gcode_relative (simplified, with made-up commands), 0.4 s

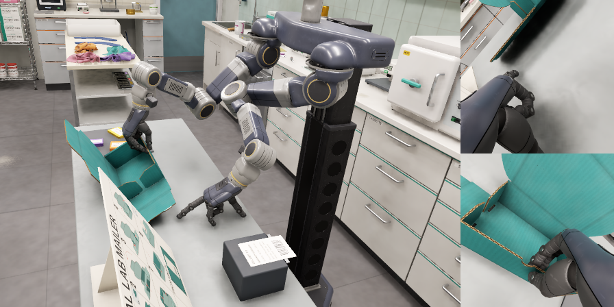R 544 -30 969, -44 -4 -90, 89 4 -44, 0, tips 15 40 123, 23 51 125, 6 52 124, -10 43 56, -22 41 51. L 387 233 858, -5 1 -100, -97 23 5, 96, tips 12 29 115, 21 -42 64, 4 -154 102, -10 -38 59, -28 -59 109. Base. Camera 692 1060 1519, -33 -83 -46, -94 34 7

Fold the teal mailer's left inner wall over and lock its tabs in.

T1 G91 G1 X-7.4 Y-0.7 Z-10.1 A0.4 B-4.8 C0.0 S0.0
T2 G91 G1 X21.9 Y-4.5 Z1.8
T2 M100 (thumb) -1.1 -1.3 0.3
T2 M100 (little) 0.9 2.4 -1.0
